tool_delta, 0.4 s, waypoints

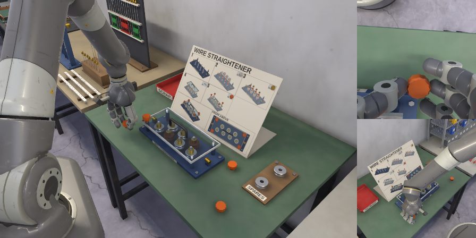R -224 652 862, 0 100 0, -64 0 77, 26, tips 0 -23 175, 30 16 176, 0 26 179, -30 16 176. Base. Camera 725, -2 60 80, 100 4 0

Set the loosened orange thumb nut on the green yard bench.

R500499543500500501485t500508497i500500500m500488496r500500500 B500500500
